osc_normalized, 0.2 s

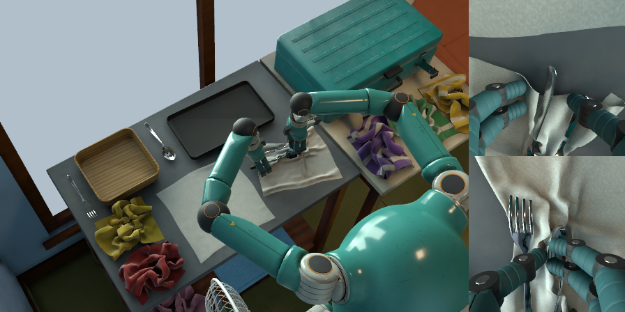R 555 -50 819, -2 1 -100, -99 13 2, 0, tips 0 -9 145, 12 9 146, -12 7 147. L 567 74 799, -8 -25 -97, 99 -8 -6, 40, tips 0 29 145, 12 -29 146, -12 -28 147. Base. Camera -210 707 2466, 43 -29 -85, -53 -85 2

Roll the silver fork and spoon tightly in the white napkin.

[0.000, -0.008, -0.001, 0.000, 0.000, 0.000, 1.00, 0.000, 0.000, 0.000, 0.000, 0.000, 0.000, 0.000, 0.000, 0.000, 0.000, 0.000, 0.000, 0.000, 0.000, 0.000, 0.26, 0.000, 0.000, 0.000, 0.000, 0.000, 0.000, 0.000, 0.000, 0.000, 0.000, 0.000, 0.000]
